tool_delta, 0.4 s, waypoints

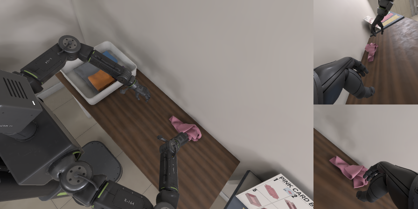R 248 916 249, 17 98 14, 75 -21 63, 36, tips 13 15 104, 17 64 106, 3 65 105, -10 65 102, -23 67 92. L 23 901 490, 11 98 -13, -97 14 21, 37, tips 12 -15 104, 18 -64 105, 4 -64 105, -11 -65 102, -23 -66 92. Base. Camera 1828, 11 89 45, 99 -13 0

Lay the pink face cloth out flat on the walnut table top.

R549515532472490529499t500501500i500499500m500499500r500499500l500499500 L500500500500500500499t500499500i500500500r500500500l500501500 B500500500
